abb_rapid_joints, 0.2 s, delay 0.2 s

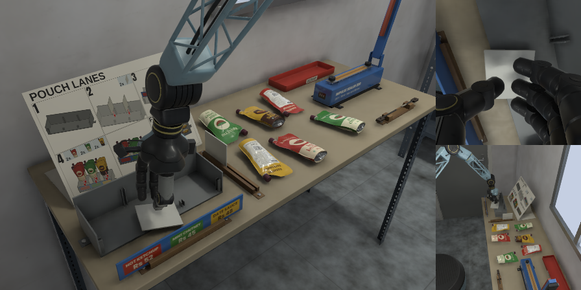R joints -31 50 -20 97 41 31 15, 771 239 82, 15 14 -98, 85 -52 6, 8, tips 0 -18 175, 30 15 178, 0 14 178, -30 15 178. Torso joints 581. Base. Camera 276 632 642, 52 -64 -56, -78 -63 0
MoveAbsJ [-31.0,49.7,-19.9,96.9,41.1,30.7,15.1], vmax, fine, tool0;
g_MoveTo 8.4;
Set_thumb [0.0,-17.5,175.4];
Set_index [30.3,14.6,177.8];
Set_middle [0.0,14.2,178.1];
Set_ring [-30.3,15.2,177.7];
Set_torso [580.8];
Set_base [0.0,0.0,0.0];

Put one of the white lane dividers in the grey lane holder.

MoveAbsJ [-32.2,51.7,-21.3,94.3,39.4,33.0,16.8], vmax, fine, tool0;
g_MoveTo 44.1;
Set_thumb [0.0,-36.6,175.5];
Set_index [30.3,34.0,177.9];
Set_middle [0.0,33.9,178.1];
Set_ring [-30.3,34.3,177.7];
